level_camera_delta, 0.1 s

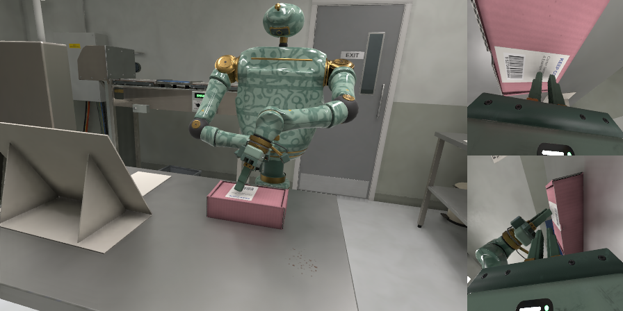R 73 292 899, -27 11 -96, 2 99 10, 8. L 30 314 761, -39 89 -23, -20 -33 -92, 13. Base. Camera 400, 1 28 96, 100 -4 0

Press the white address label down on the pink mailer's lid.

R499500499500500500501 L500508502501500500500
